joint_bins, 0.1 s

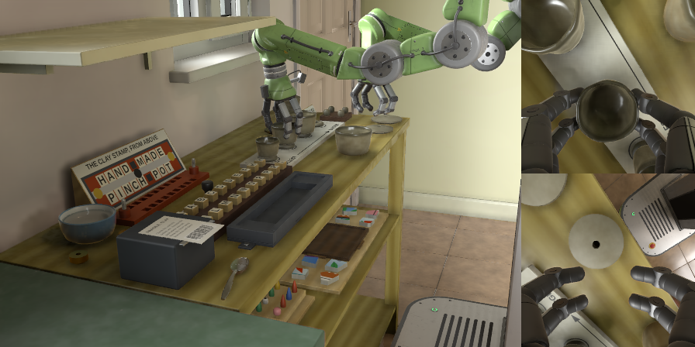R joints -17 -51 80 82 122 145 -6, 350 -116 61, 0 0 -100, -82 57 0, 48, tips 19 -32 131, 18 32 131, -18 32 131, -18 -32 131. L joints -4 1 61 45 131 145 95, 529 128 60, -9 -13 -99, -82 57 0, 52, tips 19 33 146, 18 -34 146, -18 -34 146, -18 32 146. Torso joints 685. Base. Camera -65 1593 453, 40 -86 -31, -91 -41 -3

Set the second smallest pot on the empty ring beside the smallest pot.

128 128 128 128 128 128 128 98 128 128 128 128 128 128 128 128 128 128 128 128 128 128 128 128 128 128 128 75 128 128 128 128 128 128 128 128 128 128 128 128 128 128 128 128
